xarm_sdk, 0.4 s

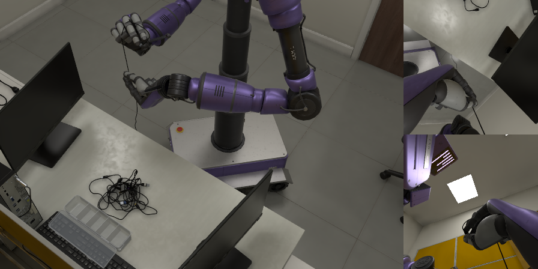R 452 190 1220, -12 96 24, 36 -18 92, 1, tips 27 66 218, 41 94 220, 10 92 218, -18 74 97, -39 73 89. L 527 165 1014, 53 -85 1, -7 -4 100, 0, tips 26 -72 219, 31 -93 220, 11 -79 110, -18 -75 98, -39 -74 89. Camera 471 1529 2286, -12 -62 -78, -98 17 2
right.set_servo_cartesian([452.2, 189.9, 1220.1, 75.5, -18.9, -168.3])
right.set_gripper_position(3)
right.move_thumb(26.9, 65.9, 217.6)
right.move_index(41.2, 93.7, 219.6)
right.move_middle(10.0, 91.8, 218.0)
right.move_ring(-17.9, 73.8, 97.3)
right.move_little(-38.9, 73.2, 88.5)
left.set_servo_cartesian([526.9, 164.8, 1014.3, 89.5, -4.7, 32.3])
left.set_gripper_position(0)
left.move_thumb(26.1, -71.9, 218.8)
left.move_index(31.4, -92.8, 220.0)
left.move_middle(11.4, -78.5, 110.0)
left.move_ring(-18.1, -75.0, 97.9)
left.move_little(-39.0, -73.6, 88.8)

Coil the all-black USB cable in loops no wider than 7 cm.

right.set_servo_cartesian([452.1, 190.0, 1225.4, 77.7, -16.4, -169.3])
right.set_gripper_position(0)
right.move_thumb(28.7, 92.9, 207.8)
right.move_index(38.6, 80.2, 214.5)
right.move_middle(10.0, 84.2, 213.4)
right.move_ring(-18.3, 74.8, 98.3)
right.move_little(-37.7, 72.6, 89.0)
left.set_servo_cartesian([523.9, 166.1, 1004.7, 90.3, -4.9, 32.1])
left.move_thumb(28.7, -103.8, 206.7)
left.move_index(34.0, -66.7, 208.8)
left.move_middle(11.4, -78.1, 110.4)
left.move_ring(-18.5, -75.5, 97.7)
left.move_little(-37.5, -72.8, 89.3)
